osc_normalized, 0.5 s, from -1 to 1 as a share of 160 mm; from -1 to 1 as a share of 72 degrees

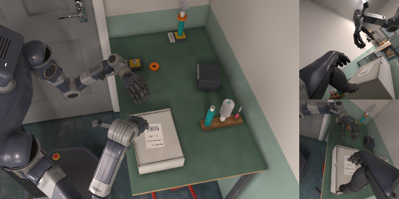R 439 -121 203, -2 -6 -100, 41 91 -7, 80, tips 15 -1 124, 21 94 126, 4 95 125, -13 94 122, -27 94 107. L 478 87 140, 36 -74 -57, -25 52 -82, 70, tips 15 -4 124, 21 -89 126, 4 -89 125, -12 -90 122, -28 -92 108. Base. Camera 450 -630 1163, 6 57 -82, 99 -11 0

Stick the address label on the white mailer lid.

done
